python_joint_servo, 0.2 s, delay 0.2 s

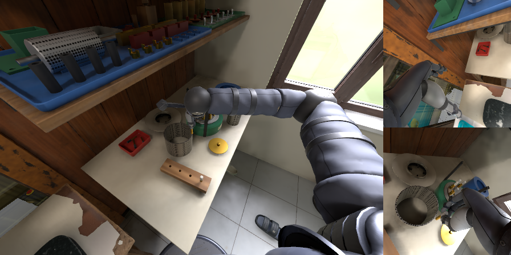R joints 86 37 -86 115 50 -93 89, 535 -116 179, 1 -1 -100, 97 -22 1, 2, tips 15 37 124, 24 56 125, 6 52 124, -10 41 57, -22 41 52. L joints 125 93 -62 124 105 -111 33, 300 399 432, 0 0 -100, -100 0 0, 96, tips 15 12 123, 21 -106 124, 4 -106 125, -13 -107 122, -28 -104 102. Torso joints 676. Base. Head -13 46. Camera 129 -18 589, 68 -16 -72, -23 -97 0
right.servo_j([1.500, 0.639, -1.502, 2.015, 0.870, -1.629, 1.561])
right.gripper.move(0.002)
right.move_thumb(0.015, 0.037, 0.124)
right.move_index(0.024, 0.056, 0.125)
right.move_middle(0.006, 0.052, 0.124)
right.move_ring(-0.010, 0.041, 0.057)
right.move_little(-0.022, 0.041, 0.052)
left.servo_j([2.180, 1.627, -1.090, 2.158, 1.831, -1.936, 0.580])
left.gripper.move(0.096)
left.move_thumb(0.015, 0.012, 0.123)
left.move_index(0.021, -0.106, 0.124)
left.move_middle(0.004, -0.106, 0.125)
left.move_ring(-0.013, -0.107, 0.122)
left.move_little(-0.028, -0.104, 0.102)
torso.move(0.676)
base.move(0.000, 0.000, 0.000)
head.move(-0.235, 0.798)

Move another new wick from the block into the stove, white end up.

right.servo_j([1.509, 0.659, -1.471, 1.763, 0.833, -1.476, 1.359])
right.gripper.move(0.000)
right.move_thumb(0.015, 0.049, 0.120)
right.move_index(0.022, 0.048, 0.122)
right.move_middle(0.006, 0.048, 0.123)
right.move_ring(-0.011, 0.041, 0.057)
right.move_little(-0.021, 0.041, 0.052)
left.servo_j([2.180, 1.629, -1.090, 2.159, 1.831, -1.935, 0.580])
head.move(-0.233, 0.798)
